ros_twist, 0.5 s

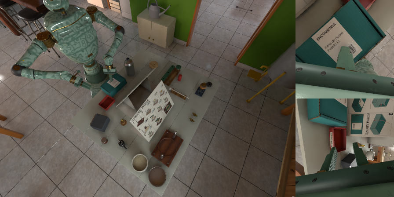R 477 -249 173, 72 38 -58, 52 27 81, 40. L 510 -42 103, 26 -34 -90, -78 -62 1, 0. Base. Camera 1350 -394 1156, -36 35 -87, 75 66 -4

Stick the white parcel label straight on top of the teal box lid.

right_twist: {linear: {x: 0.000, y: 0.000, z: 0.000}, angular: {x: 0.00, y: 0.00, z: 0.00}}
right_gripper: {position: 0.040}
left_twist: {linear: {x: -0.042, y: -0.001, z: -0.028}, angular: {x: 0.00, y: 0.00, z: 0.00}}
left_gripper: {position: 0.000}
cmd_vel: {linear: {x: 0.000, y: 0.000}, angular: {z: 0.000}}
